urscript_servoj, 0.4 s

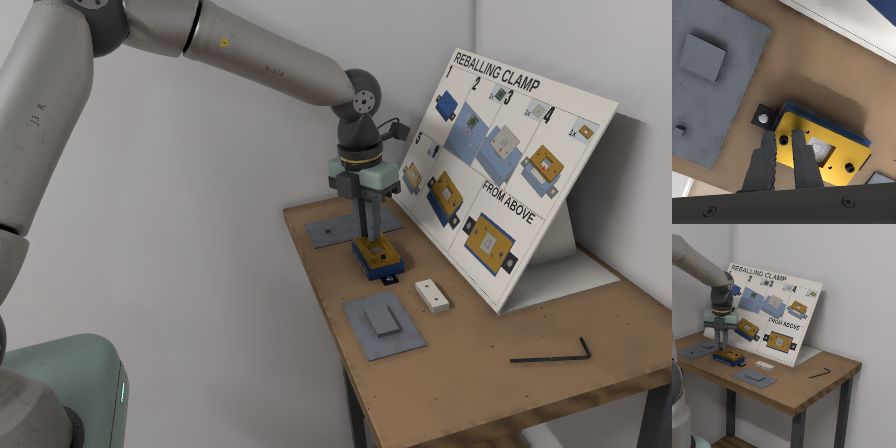R joints -58 46 -43 90 36 58 153, 537 280 42, 0 0 -100, 52 -86 0, 13. Torso joints 488. Camera 332 -482 482, 17 86 -47, 96 -25 -11
servoj([-1.0126, 0.8100, -0.7567, 1.5771, 0.6278, 1.0106, 2.6672])
rq_move(224)
set_torso([0.488])

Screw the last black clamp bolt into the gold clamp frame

servoj([-0.9024, 0.7497, -0.5762, 1.5782, 0.4717, 0.9556, 1.8867])
